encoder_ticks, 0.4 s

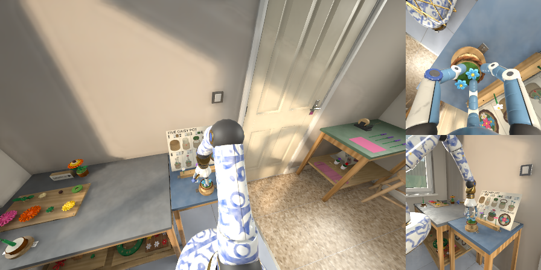R joints 18 35 8 111 -8 34 -7, 484 -84 84, 0 0 -100, 100 6 0, 32, tips 0 -24 146, 21 12 147, -21 12 147. Torso joints 510. Base. Camera 21 117 810, 74 -32 -59, -39 -92 0
2248,2450,2139,3315,1951,2434,1964,32,0,-24,146,21,12,147,-21,12,147,510,0,0,2048

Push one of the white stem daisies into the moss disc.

2241,2432,2142,3293,1960,2475,1974,35,0,-25,146,21,12,147,-23,13,147,510,0,0,2048
